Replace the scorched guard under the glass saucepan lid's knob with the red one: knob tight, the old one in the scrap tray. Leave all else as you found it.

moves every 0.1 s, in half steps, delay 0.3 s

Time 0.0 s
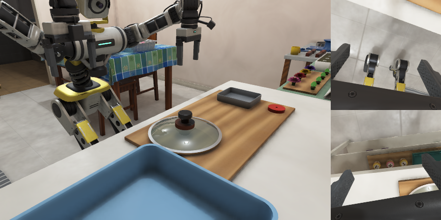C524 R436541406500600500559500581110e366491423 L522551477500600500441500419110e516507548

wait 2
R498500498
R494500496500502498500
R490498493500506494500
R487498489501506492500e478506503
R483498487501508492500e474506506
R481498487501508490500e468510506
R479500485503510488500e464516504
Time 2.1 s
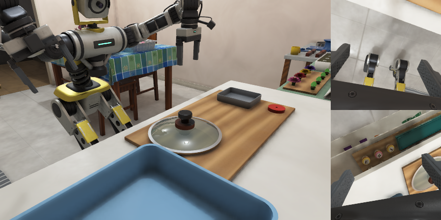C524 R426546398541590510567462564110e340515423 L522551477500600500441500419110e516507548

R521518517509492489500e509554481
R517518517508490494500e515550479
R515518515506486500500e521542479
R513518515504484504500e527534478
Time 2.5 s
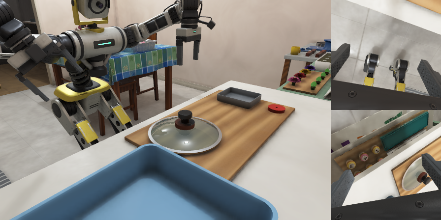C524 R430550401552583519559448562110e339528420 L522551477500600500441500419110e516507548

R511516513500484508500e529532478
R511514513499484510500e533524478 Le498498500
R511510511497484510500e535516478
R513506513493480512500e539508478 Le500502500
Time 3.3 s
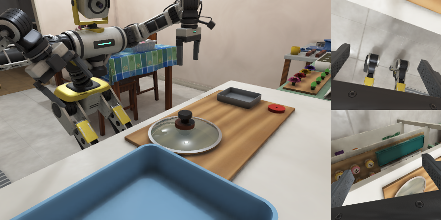C524 R435556407539587530548453574110e353538411 L522551477500600500441500419110e516507548

R506490504487486517500e537478488
R504486500485488517500e533474490
R502484498483490515500e530474492
R500482498483492515500e526474494
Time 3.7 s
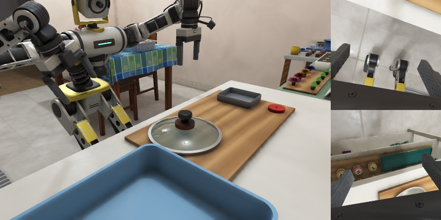C524 R437555408528592527544463582110e359535408 L522551477500600500441500419110e516507548

R498482496485492513500e522472497
R498482494485494513500e518470499
R496482494487496513500e518476499
R496482494487498511500e514474501
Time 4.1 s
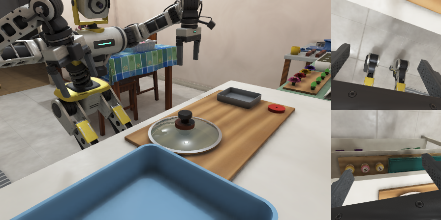C524 R438552408515597517541478589110e365530407 L522551477500600500441500419110e515507548

R496484494489498509500e510478501
R496486496491498509500e510480501
R498488496492498506500e508484501
R498490496494500504500
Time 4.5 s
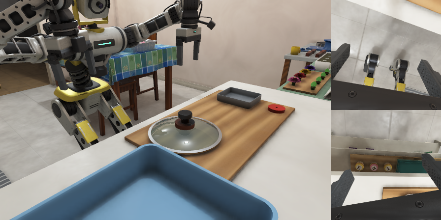C524 R437547407505600506539493592110e369523407 L522551477500600500441500419110e516507548

R498494498496500504500
R498498498498500502500
hold
hold
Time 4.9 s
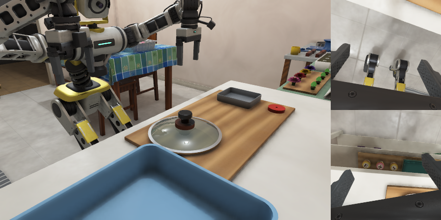C524 R436545406501600501539499592110e370521407 L522551477500600500441500419110e516507548

hold
B502500498
B511500490
B524500478
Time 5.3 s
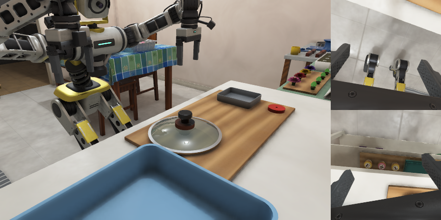C524 R436545406500600500539500592110e371521407 L522551477500600500441500419110e516507548

R502502498 L502502496 B538499465
B549498454
B557497446
R498502498 L500502498 B562497442
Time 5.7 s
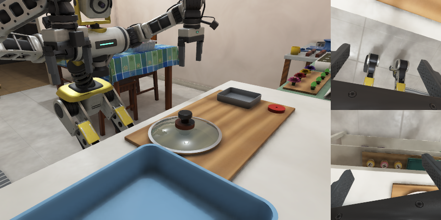C524 R436545399500600500544500590110e371521404 L526551465500600500436500423110e523507536

B563497442
B559497445
B552497451
R500498502 B542498459
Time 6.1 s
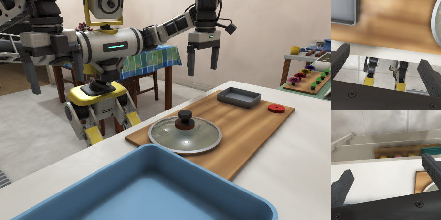C524 R433545382500600500557500582110e370521397 L532551434500600500426500433110e538507509

B530499471
B517499484
R502498502 L500498504
hold
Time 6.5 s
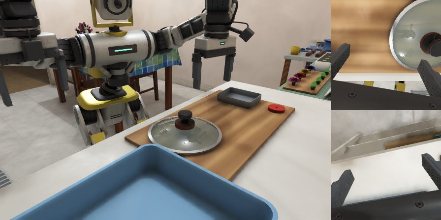C524 R429545366500600500567500574110e368521390 L533551403500600500417500444110e550507475

hold
hold
hold
hold
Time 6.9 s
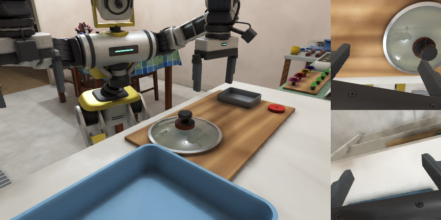C524 R428545364500600500569500573110e367521388 L533551400500600500416500445110e552507469

R529502508500518500460 L490502505488524495460
R559506514500538500460 L481504509477548489500
R584506523500554500460 L477508511471558488500
R596508526500562500483 L475512510469558492500
R602508528500566500500 L476518505468558496500e537520548
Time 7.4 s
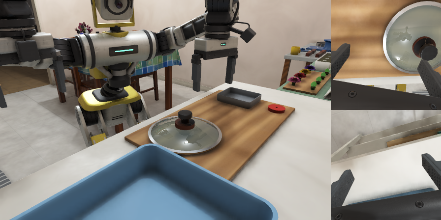C524 R432545365500600500575500566093e371519386 L531551401502600494411500455095e555507472

R604508528500568500500 L480524503468558500500
R604508528500570500500e583468489 L482528503470558502500
R604510528500568500500 L484528501470558506500
R604508528500568498500 L486528499471558510500
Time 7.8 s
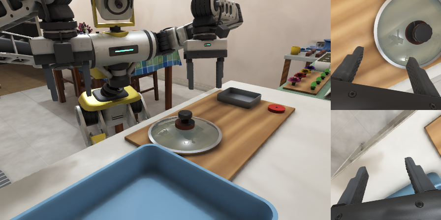C524 R449547370500600500594500533060e383515382 L527554402502596473400500491070e560510480

R604508528500568498500 L488528499471556512500
R604510526500568498500 L492528499479540509500
R604510528498568500500e595480518 L496526500488522505500
R602510528498568500500e596480526 L498516500496510502500
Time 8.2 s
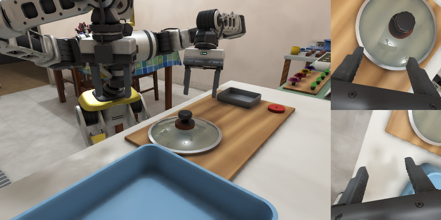C524 R472548376500600500599500483060e402510381 L524560402483588455406499534070e568520489

R602510528500568498500
R594510524500564498500
R583510521500556500500
R563506516500540498500
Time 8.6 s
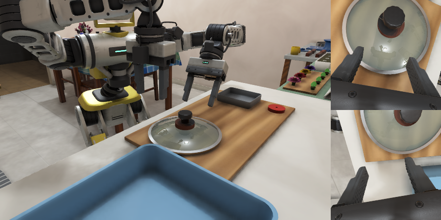C524 R496551383499600500574500433060e428506386 L522565402470582451415500553070e570528494

R541506509500524498500
R518502503
R506500502498502500500
hold
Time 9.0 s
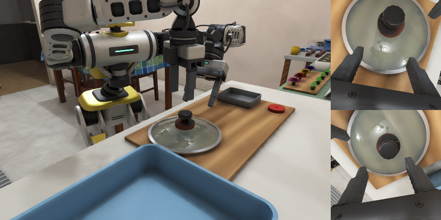C524 R512553388500600500546500411060e441507392 L522565402470582451415500553070e570528494

R500500500500500500500
hold
hold
R496518496500506500497 L496522494
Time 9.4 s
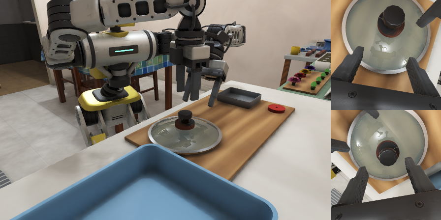C524 R514553388500600500544500410060e442507393 L522565402470582451415500553070e570528494

R491538491500512500500 L491544489e497510486
R493554490500516500500 L491554491e500512492
R498556496500516500500 L498544496
R500550500500514500500 L500534500
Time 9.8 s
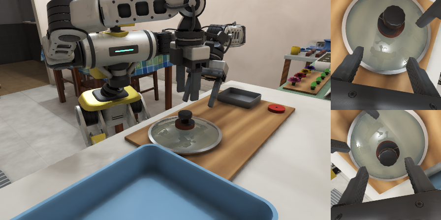C524 R513555388500600500541500409057e441508391 L522568402470582451415500553070e570529492

R498540500500512500500e496510494 L500524500
R498526500
R500516500 L500508502
hold
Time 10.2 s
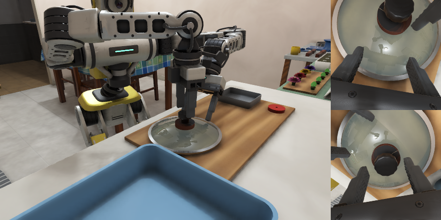C524 R513566387500600500531500405057e440512389 L521576401470582451415500553070e570532492

hold
R500500500500500500460
R500500500500500500460
R500500500500500500460
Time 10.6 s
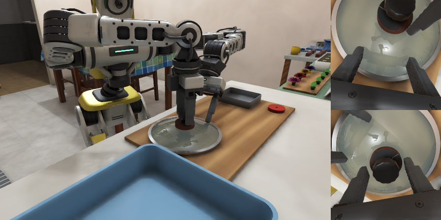C524 R512569387500600500529500404057e440513389 L521576401469581451415500553070e570532492

R502500500500500500490
R502500500500492500490
R502500500500454500490
R500500500500414500500
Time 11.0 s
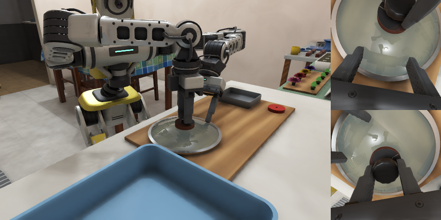C524 R512569387500600500529500404036e440513389 L521576401469581451415500553070e570532492

R500500500500394500500e498508496
R500500500500390500500
R500500502500388500500
R500500502500388500500e500510496
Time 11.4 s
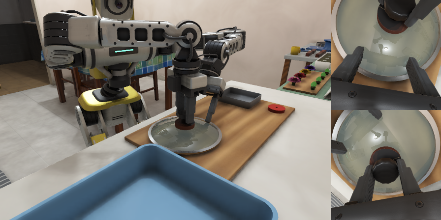C524 R512569387500600500565500424036e440515388 L521576401469581451415500553070e570532492

R500500502502388500500
R500500502502390500500
R500500502500390500500e496512496
R498500502500388500500
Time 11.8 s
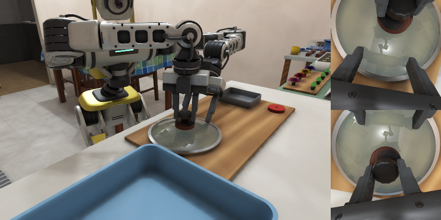C524 R513569386500600499600500495036e440517387 L521576401469582451415500553070e570532492

R498500502500388500500e500504498
R498500500502390500500
R498500500502390500500
R498500500500388500500
